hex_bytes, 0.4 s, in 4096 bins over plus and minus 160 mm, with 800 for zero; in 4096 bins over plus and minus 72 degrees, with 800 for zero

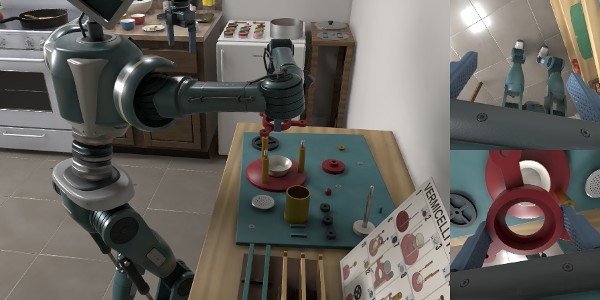R 146 559 1132, 0 100 -1, -7 -1 -100, 84. L -156 433 1473, -1 100 0, 67 0 -74, 110. Base. Camera 1608, -1 50 86, 100 1 0

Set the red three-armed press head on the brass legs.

8498639607F880D801489800800800800800800000800800800
